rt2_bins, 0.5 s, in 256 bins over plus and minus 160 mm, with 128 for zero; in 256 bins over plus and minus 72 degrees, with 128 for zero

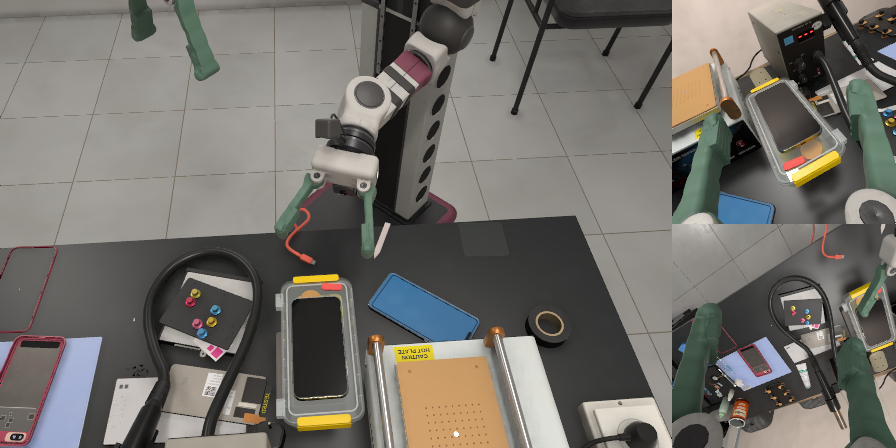R 521 79 377, 0 0 -100, 0 100 0, 100. L 507 296 183, 88 41 -26, 42 -91 0, 100. Camera 813 581 755, -46 -40 -79, -65 76 0

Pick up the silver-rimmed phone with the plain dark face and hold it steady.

0 119 115 82 142 148 113 0 145 141 119 121 140 139 13
